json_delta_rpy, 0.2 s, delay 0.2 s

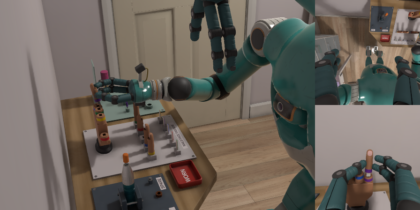R 588 -266 946, 99 -5 9, -5 -100 3, 14, tips 0 -10 145, 12 24 145, -12 17 146. L 417 139 1208, 0 0 -100, 0 -100 0, 126, tips 0 75 145, 12 -74 147, -12 -74 147. Base. Camera 668 794 1484, -20 -85 -49, -97 25 -5

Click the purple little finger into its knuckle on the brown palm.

{"right": {"position": {"x": -1.1, "y": -0.1, "z": 0.3}, "rotation": {"roll": -0.4, "pitch": 1.7, "yaw": 0.0}, "grip": 0.00}}
